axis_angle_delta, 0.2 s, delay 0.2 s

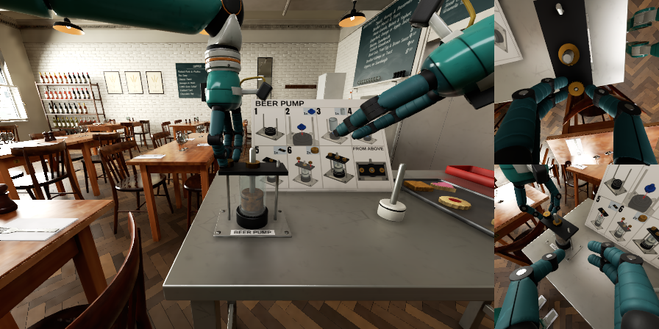R 470 -156 210, 59 54 -60, 68 -74 0, 34, tips 0 -26 146, 12 24 147, -12 25 147. L 540 38 146, -1 -1 -100, -97 24 1, 26, tips 0 22 145, 12 -21 146, -12 -21 146. Base. Head 0 17. Camera 202 0 235, 96 0 -29, 0 -100 0

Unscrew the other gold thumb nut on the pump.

right position: 0.0 0.0 0.0; thumb: 0.0 0.0 0.0; index: 0.0 0.0 0.0; middle: 0.0 0.0 0.0
left position: 0.0 0.1 -0.2; rotation: 0.00 -0.01 -1.00 30.5; gripper: 1.8; thumb: 0.0 -0.4 0.0; index: 0.0 0.1 0.0; middle: 0.0 0.2 0.0
base: 0.0 0.0 0.0
